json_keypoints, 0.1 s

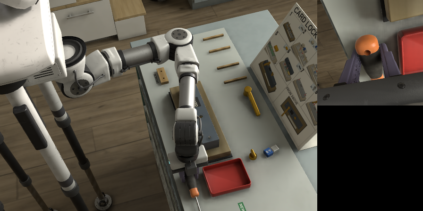R 513 -293 887, -1 -4 -100, 100 -1 0, 32. Base. Camera 374 -911 2013, 8 64 -77, 97 -24 -10
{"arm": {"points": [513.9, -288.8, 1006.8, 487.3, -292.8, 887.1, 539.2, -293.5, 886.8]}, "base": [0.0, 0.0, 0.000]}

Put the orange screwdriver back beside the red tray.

{"arm": {"points": [512.9, -292.6, 1000.9, 491.6, -291.4, 880.9, 534.6, -292.0, 881.0]}, "base": [-0.1, -0.1, 0.000]}
